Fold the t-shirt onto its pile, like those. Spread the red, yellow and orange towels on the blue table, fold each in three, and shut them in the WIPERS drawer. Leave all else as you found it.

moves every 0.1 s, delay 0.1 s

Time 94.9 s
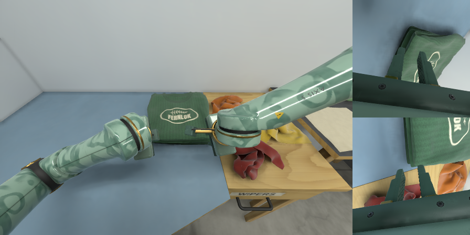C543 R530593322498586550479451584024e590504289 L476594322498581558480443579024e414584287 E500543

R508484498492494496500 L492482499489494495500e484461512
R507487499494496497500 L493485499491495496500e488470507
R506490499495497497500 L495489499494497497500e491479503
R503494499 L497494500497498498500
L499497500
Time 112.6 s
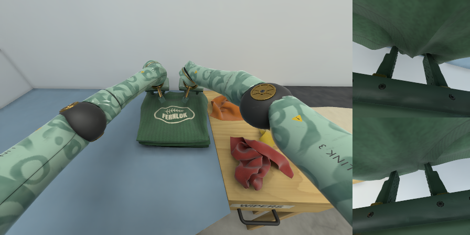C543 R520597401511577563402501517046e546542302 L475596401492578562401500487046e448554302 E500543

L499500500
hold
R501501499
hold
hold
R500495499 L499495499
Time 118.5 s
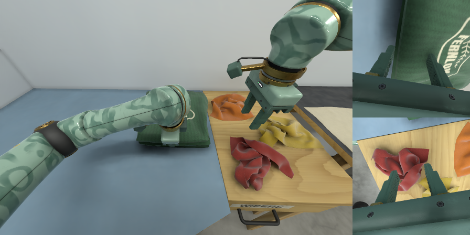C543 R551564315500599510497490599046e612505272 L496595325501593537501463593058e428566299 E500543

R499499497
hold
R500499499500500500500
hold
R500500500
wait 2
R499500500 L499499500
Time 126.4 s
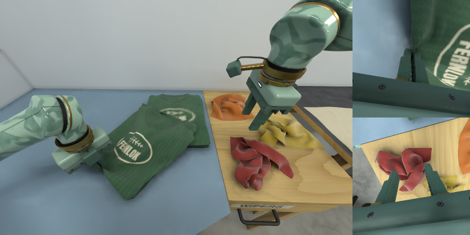C543 R551565315500600509502491600046e612505272 L442599295500600500564500577004e380566268 E500543

L473502488500506500500
L473502488500506501500
L474502488500506501500
L473502488499505500500
L473502488500504500500
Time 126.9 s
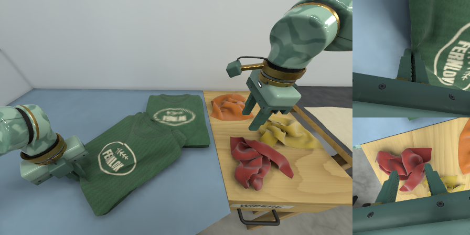C543 R551565315500600509502491600046e612505272 L428600289500600500572500569004e370563252 E500543

L473502488501504500500
L473502488501504499500
L473502489502505498500
L474501490503505497500
L475501490504505497500
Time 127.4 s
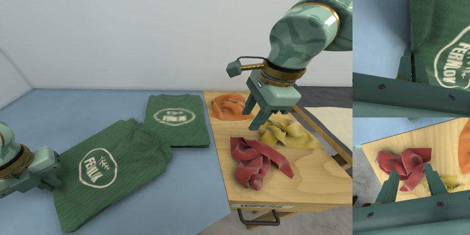C543 R551565315500600509502491600046e613505272 L413602283502600501577497563004e363542232 E500543

L473500489504504496500
L472500488504504495500
L472501488504503495500
L473502488504503495500
L473502488504503494500
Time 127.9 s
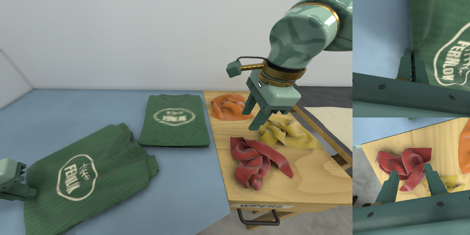C543 R551565315500600509502491600046e612505272 L399603277512599508580486558004e368514216 E500543

L474502488504503494500
L474502488504503494500
L474502488504503495500
L476502489504503495500
L479502490503503495500
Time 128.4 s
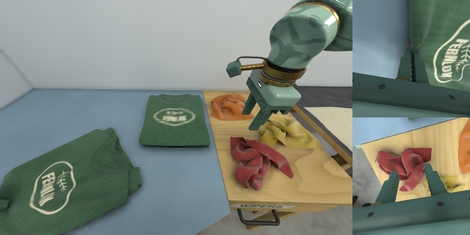C543 R551565315500600509502491600046e612505272 L385604271524596515580472552004e372511203 E500543

L483501492502502496500
L488501494501501498500
L494501497501501499500
hold
hold
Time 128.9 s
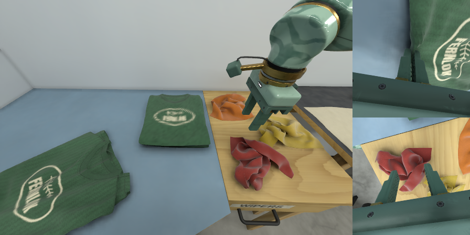C543 R551565315500600509502491600046e612505272 L379605268529594518580465549004e372514198 E500543

hold
hold
L500499499500500500526
hold
hold
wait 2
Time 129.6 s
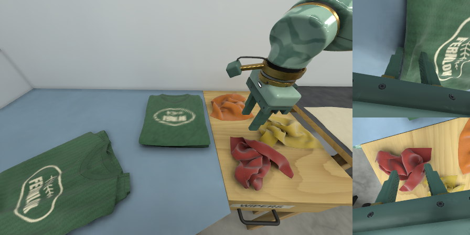C543 R551565315500600509502491600046e612505272 L379605268529594518580466549030e372514198 E500543

hold
hold
L500500500
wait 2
R496499499500502500504 L499491499500500500520
R491499499499504500500 L498481498
R485499499499506500500 L497473498
R479500499499507501500e484493511 L498470499e507495489
R471500498499510501500 L502472503498500503500e504497493
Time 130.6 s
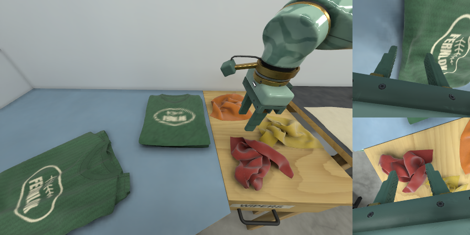C543 R547564314501600508507492599050e609504275 L378598267529594518580466549050e374512196 E500543

R465500495499512501500 L506476507496500507500e502493503
R460501494500512501500 L511479513495500509500
R458502493500512501500 L516481518494500509500
R456502491499513501500 L520484521494500508500
R454502490499513501500 L522486524495500507500
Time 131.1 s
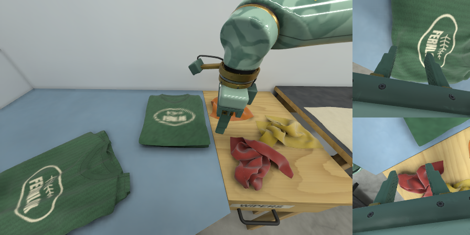C543 R527565312501600506528494596050e594501284 L382585273517598511584480551050e375507199 E500543

R453503490500513501500 L524489527496500508500
R454503490500513502500 L525492527496500508500e496493542
R455504490500512502500 L524495526496500506500e498494544
R456504490501512502500 L524497525496500503500e501495543
R457505490502512503500 L524499525497500500500e503496540
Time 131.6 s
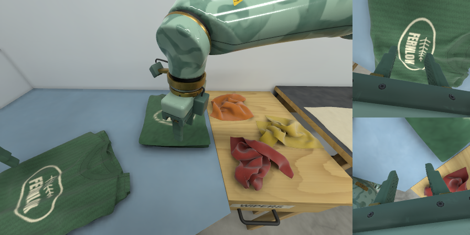C543 R503567306501600504550496586050e573501291 L394580286501600501586498552050e373502221 E500543

R458506490502511504500 L524500525498501498500
R458507490502511504500 L525499527498501497500
R458509489503512504500 L527499528498500497500
R458511489503512504500 L528500529498500497500
R458511489502511504500 L529500529498500498500
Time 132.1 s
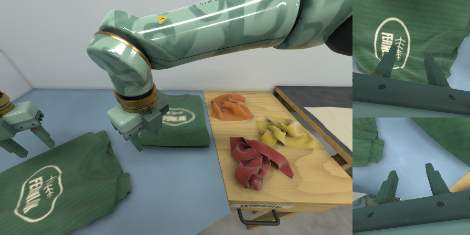C543 R480571300497600507568497573050e553504293 L408579300503600494586501551050e378498243 E500543

R458512489502511503500 L531500530498500498500e517502540
R460513489503511503500 L531500531498501497500e512512538
R462513489503511504500 L528501529498500497500e510517535
R467511491502509504500 L526501526498500498500e510517531
R475508493502507503500 L522501521499500498500e510512524
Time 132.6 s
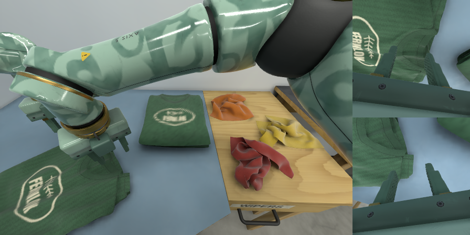C543 R458578294494599511582499557050e532509290 L424580316506599488586501550050e387501264 E500543

R482506495502505502500 L516500515e507510517
R490503497 L508499508500500499500
hold
R500500500
hold
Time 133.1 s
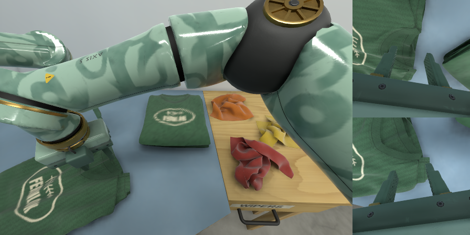C543 R450581292492599514587500550050e525512288 L431581323508599486587501550050e390505272 E500543

hold
L500500500
R501499499
hold
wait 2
E508502
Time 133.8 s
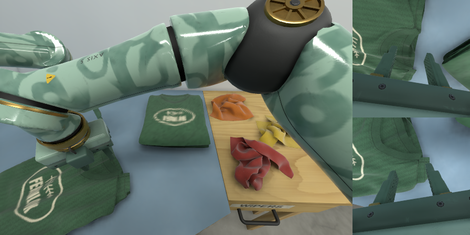C543 R450581292492599514587500550050e525512288 L431581324508599486587500550050e390505272 E500543

E532509
E564517
E591525
E602528
R500499499 E591525
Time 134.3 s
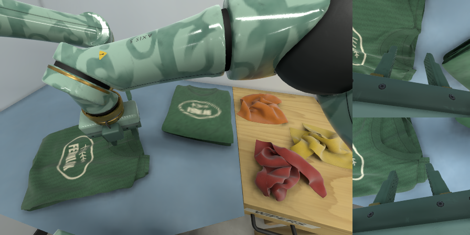C547 R468579304496599515597500525050e540510280 L459579340504599485597500525050e406504302 E516547

E563517
hold
hold
hold
hold
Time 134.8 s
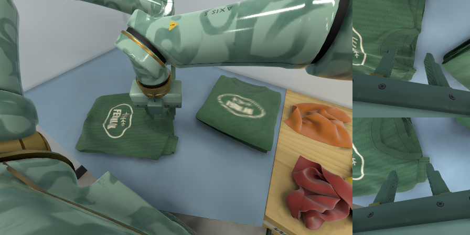C552 R490578311500599516600500498050e552509268 L491578348499599484600500497050e429502326 E531552

hold
hold
R502504500500500501496 L500504499500499501496
R503509501501499502500 L500509498499498502500e500508504
R505515502501498503500 L500515498499497503500e502513507
R505520503502497504500 L499519498498497504500e505516509
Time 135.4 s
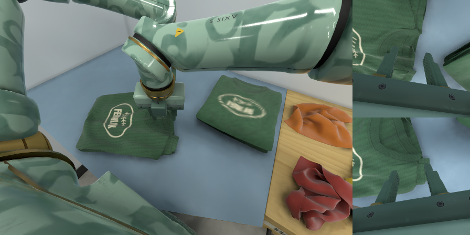C552 R491580311498599517600502498046e553510269 L491581347498599483600502499046e429503327 E532552

R506523503502496505500 L500523498498496505500e507516509
R505525502502496506500 L500525497498495505500e510516509
R503527501502496505500e513516503 L500526498498496504500
R501527499502497504500 L500526499498497503500
R501524499 L500524500
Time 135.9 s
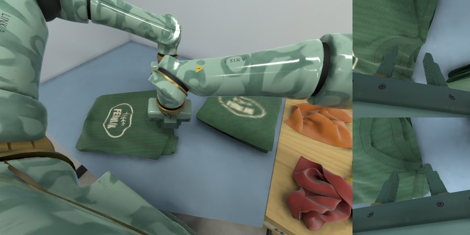C552 R493594313488597519599511505046e561518271 L491594346491597479599511506046e433512331 E532552

R500521499 L500522499
R500516500 L500517499
R500512500 L499512500
R500506499 L500505500
L500501499
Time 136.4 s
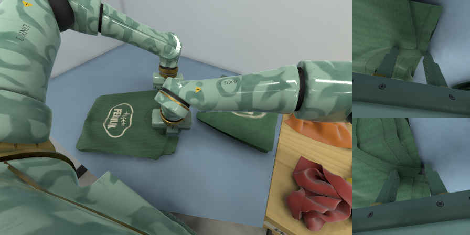C552 R493603313487597520599512506046e562524272 L491603347490597478599512507046e436517333 E532552

R500499499500499500500
hold
hold
hold
R500501500 L500501499
L500502499
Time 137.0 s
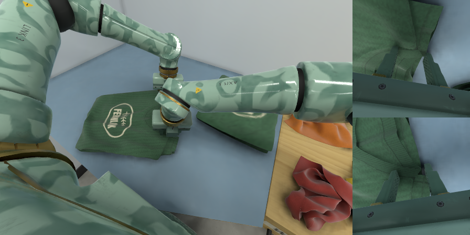C552 R493603313487597520599512506046e562525272 L491603347490597479599511507046e436517333 E532552

R499502500 L500502499
L499502499
L499503499
R500501500
L499503499500500501500
R500502500
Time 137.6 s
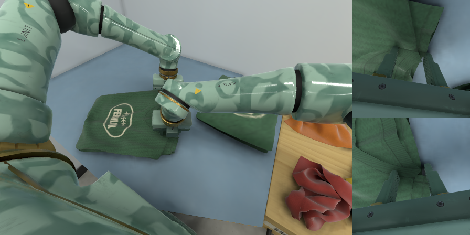C552 R493604313487597520599512506046e562525272 L491604347491597479599511507046e436518334 E532552

hold
L499502499
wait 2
R500501500500500500490 L499502499499500500490
R500502500500500500490 L499503499499500500490
R500502500500500499490 L499503499500500501490
R500502500500500499490 L500502499500500501490
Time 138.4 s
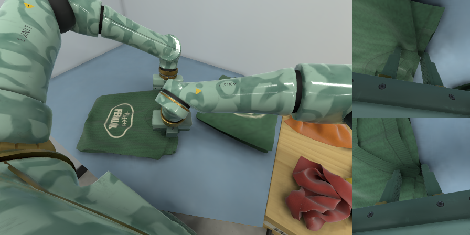C552 R493604313486597520599513506037e562526272 L491604346491597479599511507036e436518334 E532552

R500502500500500500490 L500502499500500501490
R501502500500500500490 L499502499500500500490
R501502500500500499490 L499502499500500500490
R501503500500500499491 L499502500499500500492
R501502500500500499491 L499503500499501500492
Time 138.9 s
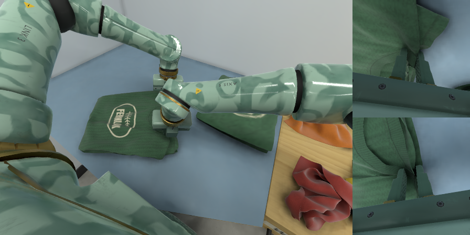C552 R493604313486597520599513506019e562526272 L491604346490597479599512507016e436517334 E532552

R500503500500500499494 L500503500500501500495
R500503500500500500494 L500503500500500500495
hold
R500502499
L499502500
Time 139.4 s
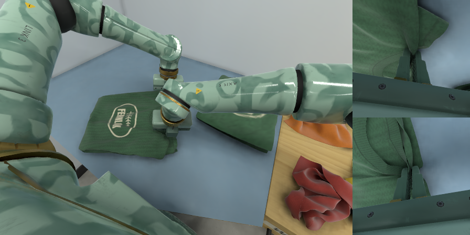C552 R493604313486597520599513506006e562525273 L491604346490597479599512507007e437518334 E532552

R500503500500500499490
hold
R500502500 L500503500
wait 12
R500503500
hold
hold
R500502500
hold
hold
R500500500 L499499500
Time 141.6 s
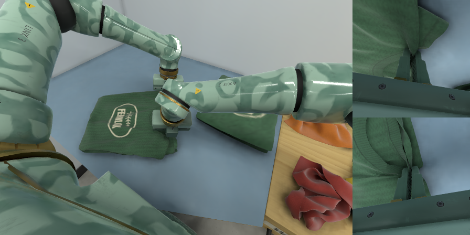C552 R493604313487597520599512506005e562525272 L491604346490597478599512506007e437517334 E532552

R500496500 L500496500
R499492499 L500491500
R499488499 L500486500
R500485499 L500483500
R500483499499500500500 L500482500
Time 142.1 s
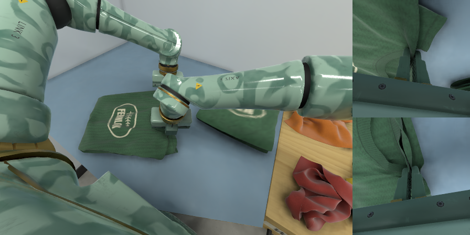C552 R493600313487597520599512506004e562523272 L491600346490597479599512507007e436515333 E532552

R500482499 L500482500
R500482499500501499500 L500481500e494495497
R499482499 L499481500500500499500e491499498
R499482499500500499500 L499481500e491497497
R499481499500500499500 L499481500500500499500e494495497
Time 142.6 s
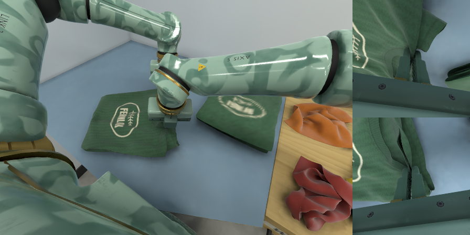C552 R493590312488597520599511506004e562518270 L490590347491597479599511507007e433512331 E532552

R499482498500500498500 L499482501
R499483499 L499483501500500499500
R498485499 L498485500
R499487499 L499488500
R500491499 L500491500500500500500
